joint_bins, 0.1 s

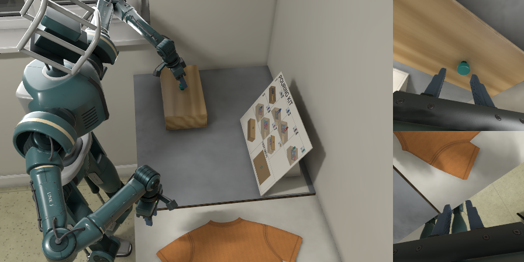R joints 58 62 -65 125 -104 95 66, 362 -247 168, 0 1 -100, -13 -99 -1, 30. L joints 56 102 -82 125 61 -56 69, 322 478 136, 27 19 -94, -56 83 0, 50. Torso joints 460. Base. Camera 629 -1031 1421, -11 69 -72, 99 17 1

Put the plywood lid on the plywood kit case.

128 128 128 128 128 128 128 69 131 122 136 130 142 111 128 116 128 128 128 128
